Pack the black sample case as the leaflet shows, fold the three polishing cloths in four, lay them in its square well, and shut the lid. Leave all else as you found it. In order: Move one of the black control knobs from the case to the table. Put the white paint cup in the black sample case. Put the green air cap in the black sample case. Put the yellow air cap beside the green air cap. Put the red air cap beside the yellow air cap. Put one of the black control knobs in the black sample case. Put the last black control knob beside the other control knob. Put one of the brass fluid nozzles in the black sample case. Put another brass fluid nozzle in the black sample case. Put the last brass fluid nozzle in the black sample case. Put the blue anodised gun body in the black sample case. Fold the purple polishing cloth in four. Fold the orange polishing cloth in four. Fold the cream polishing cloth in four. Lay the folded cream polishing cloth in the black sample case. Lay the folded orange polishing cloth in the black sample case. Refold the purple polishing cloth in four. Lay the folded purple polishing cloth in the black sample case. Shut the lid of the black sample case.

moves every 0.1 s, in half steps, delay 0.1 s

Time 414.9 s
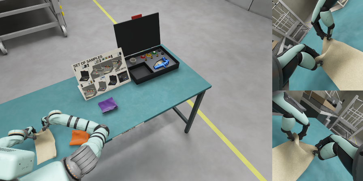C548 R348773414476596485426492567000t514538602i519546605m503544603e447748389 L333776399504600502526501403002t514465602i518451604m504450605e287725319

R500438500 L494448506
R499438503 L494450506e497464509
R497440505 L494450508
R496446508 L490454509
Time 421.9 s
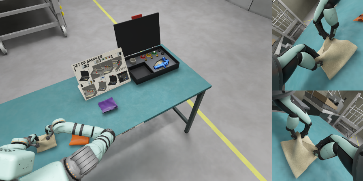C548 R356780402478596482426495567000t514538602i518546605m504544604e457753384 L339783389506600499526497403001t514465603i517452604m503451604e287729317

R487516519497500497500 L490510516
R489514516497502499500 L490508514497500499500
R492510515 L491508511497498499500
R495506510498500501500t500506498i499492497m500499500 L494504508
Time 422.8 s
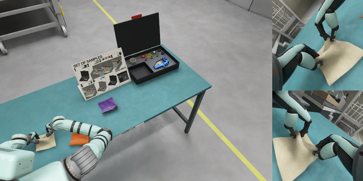C548 R353786407479596479426499567000t514537603i518547605m504545605e452752385 L337786394509600496526494404001t514465603i517452604m503452604e288729318

hold
R500498500 L500498500
R499498504t499500500i500497499m500501500 L499498503t501488496i500510497
R497496505t499494502i500501500m500504501 L497498505t500493497i500507498m500502499
R497496505t499492502i500503500m500505501 L497496505t499502500i500501500m500498500
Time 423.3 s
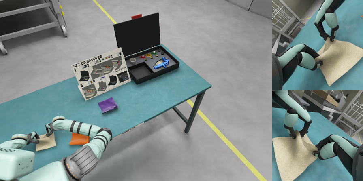C548 R353786408479595479426499567000t514537603i518547605m504545604e452752385 L336786394509600496526494404001t514465603i517452604m503452604e289729318

R498498507t499488501i500508500m500509501 L497496505t499510502i500494501m500494501
R496498508t500495500i500504500m500503500 L496498508t499508502i500495501m500496501
R496496512t500493500i500506500m500506500 L496496512t499512501i500491500m500492500
R494494515t500498500i500502500m500502500 L494494515t500503500i500498500m500498500
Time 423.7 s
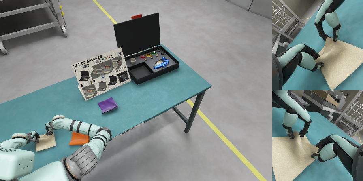C548 R352786410479595479426499567013t513527604i518552605m504552605e451752386 L336786396509600496526494404012t513472604i518448605m503447605e289729319

R494492515t500493500i500507500m500507500 L495492516t500506500i500494500m500494500
R494490515t500497500i500502500m500502500 L494488515t500502500i500498500m500498500
R497480509t500493500i500506500m500506500 L497480509t500506500i500494500m500494500e501482510
R499470504t500498500i500502500m500502500 L499472504t500502500i500498500m500499500
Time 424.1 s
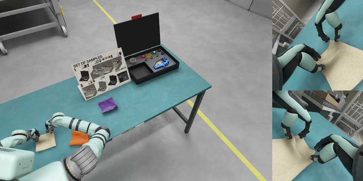C548 R351785414479595479426499567023t513521604i518558605m504557605e449750388 L334785400509600496526494404024t513479605i518442605m503442605e290728321

R500464500t500496500i500504500m500504500 L498464501t500504500i500496500m500497500
R499460498 L499462498i500498500
R501462496t500497500 L501462496i500498500m500498500
R503468491i500501500m500501500 L501468491
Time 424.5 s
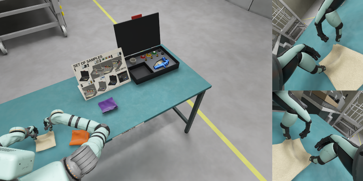C548 R350778415479596479426499567031t512518604i518561605m504561605e448747390 L334779401509600496526494404031t512483605i518438605m503439605e289723322

R507478477501506497500 L504478482502504499500
R511488465505512496500 L506488473505508496500
R515496455506512498500 L508494466509508495500
R517500450506512498500 L511498463509508495500
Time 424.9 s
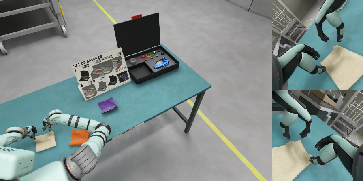C548 R352773411479596482429498571034t512516604i518562605m504562605e450746390 L335774398510599498523496403033t512483605i518438605m503438605e286722320

R519500449505514496500 L511498463507508496500
R518500452505514496500 L509500463507508496500
R518500452505514496500 L511500463507508496500
R518500452505512496500 L510500465506508494500
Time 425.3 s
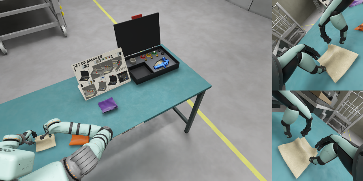C548 R356774400479597488437496578034t512516604i518562605m504562605e453751386 L337774390513599504517501401033t512483605i518438605m503438605e282725313

R515500457506512498500 L508500468506506494500
R511500465504510499500 L508500472505506496500
R510500473503506497500 L506500479504504499500
R507498483501504497500 L504498486502502499500
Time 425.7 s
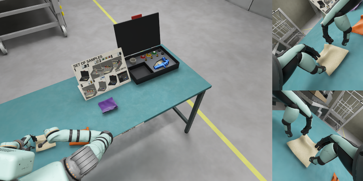C548 R360774391480598494444494583034t512516604i518562605m504562605e453756382 L339775383517598508512506401033t512483605i518438605m503438605e279727307

R503498491 L502498493
hold
hold
hold
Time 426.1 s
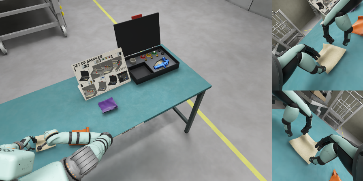C548 R361775389481598495446494584034t512516604i518562605m504562605e453757381 L340775382517598509511507401033t512483605i518438605m503438605e278728305

hold
hold
R502498499
hold
R501498497
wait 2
R501508497503500501500t500501500 L503510497504500499500i500501500m500501500
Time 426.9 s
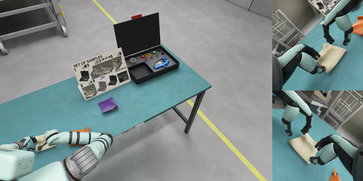C548 R361775389481598495446494584034t512516604i518562605m504562605e453757381 L340775382517598509511507401033t512483605i518438605m503438605e278728306

R503520497505498503500t500502500i500498500m500498500 L505520496506498498500t500499500i500502500m500502500
R503524495508498504500t501505500i500497500 L505524496506496500500t501495500i500503500m500501500
R503524495506498504500t500502500i500498500m500498500 L504524494506496500500t500498500m500502500
R503522497506498504500t500503500i500498500 L506524494506496500500t500496500i500503500e506522492
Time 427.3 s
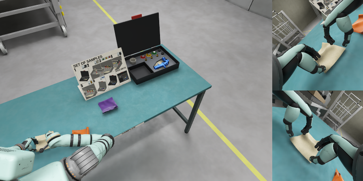C548 R361780389479598498445490583029t513519604i518560605m504561605e455758379 L341780381518598513513510401029t513481605i518440605m503439605e279732304

R501520497506500504500t501508498i500494499m500496499 L505522496506496500500t500501500i500501500
R501520497t500499500i499500500m500499500 L503518497t500501500i500499500
R501516497i500502500 L501516497i500499500
R501514497t499496501 L501516497
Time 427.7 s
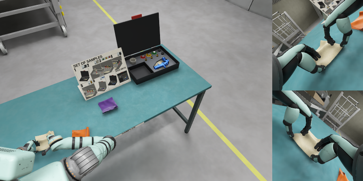C548 R361785389477597501445486582023t513522604i517558605m504558605e458759377 L341785381518597516515514402028t513481605i518441605m503440605e281737302

R500514500i500501500m500501500 L501514497
R499512498 L499510498
R501508497 L499508498
R502506499 L501506497
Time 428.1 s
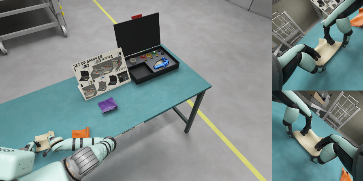C548 R361788389477597501445486582028t512519604i518560605m504559605e458760376 L341788381518597516515513402028t513481605i518441605m503440605e282739301

L501504497
R501500497
hold
R499496498
